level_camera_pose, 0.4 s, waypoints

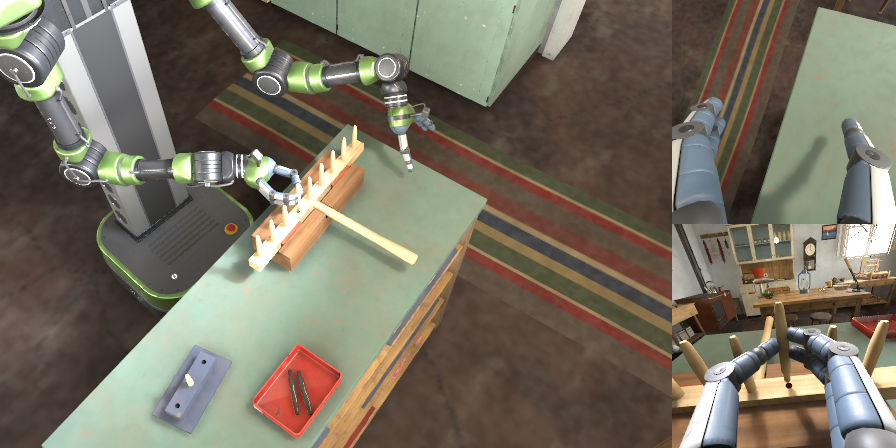R -81 1260 927, 81 5 -58, -58 0 -81, 6, tips 0 -12 144, 12 10 146, -12 10 147. L 249 1336 1153, 51 85 -14, -39 8 -92, 126, tips 0 75 145, 12 -74 147, -12 -74 147. Base. Camera 1406, 1 83 56, 100 -1 0
R480815482581505442442500419006t500500500i500500500m500500500 L562834538551585486461508408126t500500500i500500500m500500500 B500500500

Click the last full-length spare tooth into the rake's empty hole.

R479816482581506442442500419000t500533479i500470482m500469482
